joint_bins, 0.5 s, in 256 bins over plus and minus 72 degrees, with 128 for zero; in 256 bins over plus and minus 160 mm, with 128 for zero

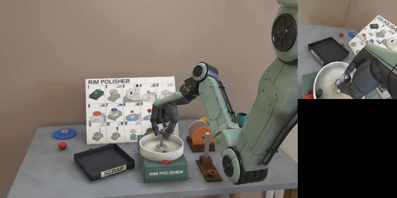R joints 19 19 107 32 -101 -21, 605 -37 137, -10 22 -97, 93 36 -2, 12, tips 20 34 148, 21 77 150, 8 54 76, -13 51 67. Torso joints 646. Base. Camera -268 572 643, 80 -50 -34, -53 -85 1

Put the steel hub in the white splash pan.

128 124 123 127 135 123 0 128 128 128 128 128 128 128 128 128 128 128 128 128 128 128 128
